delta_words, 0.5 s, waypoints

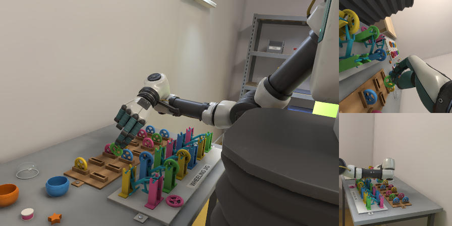R -103 269 642, -50 81 -30, 9 -30 -95, 0, tips 15 44 122, 23 52 124, 6 54 125, -10 43 56, -22 41 51. Base. Camera 359, 3 26 96, 100 -10 0

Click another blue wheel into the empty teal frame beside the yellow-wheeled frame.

R left 2 down 3 near 1 tipaway 0t501513494i499495498m499491495r500500500l501499501 B499499500
